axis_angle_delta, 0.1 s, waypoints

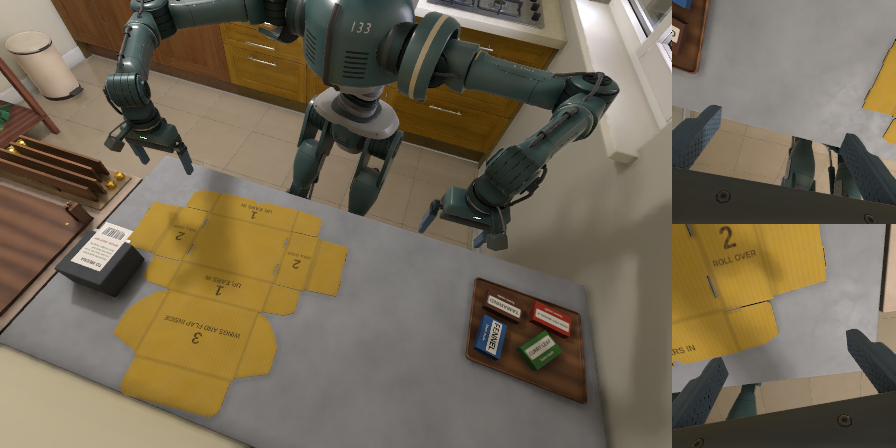R 515 -242 144, -1 0 -100, 32 -95 0, 110. L 356 443 220, -3 -9 -100, 33 -94 7, 110. Base. Camera 804 386 762, -51 -24 -83, -52 85 8

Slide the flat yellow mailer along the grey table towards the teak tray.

right position: 0.0 0.0 0.0
left position: -0.7 -2.6 -5.0; rotation: -0.45 0.32 0.84 8.8
base: 0.0 -0.1 0.0
